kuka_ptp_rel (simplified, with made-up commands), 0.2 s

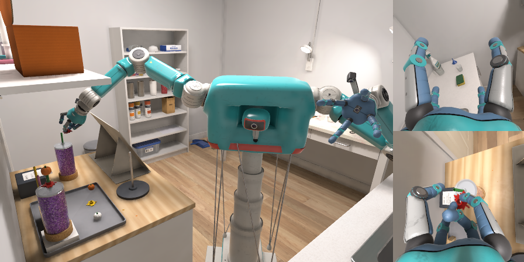R joints 62 132 -106 95 65 -47 -84, 105 -866 267, -10 -68 -72, 9 72 -69, 11, tips 0 -41 123, 12 0 126, 0 -17 79, -12 0 126. L joints 41 51 -8 132 -130 56 -41, 492 177 489, 79 -61 -7, -55 -76 34, 126, tips 0 73 123, 73 0 123, 0 -73 123, -73 0 123. Torso joints 470. Base. Camera 1153 -107 674, -93 -13 -34, -14 99 1

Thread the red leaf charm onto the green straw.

R: PTP_REL {A1 -0.09, A2 -0.87, A3 -0.41, A4 -2.16, A5 1.22, A6 1.01, A7 -1.40}
R: GRIP(11.1)
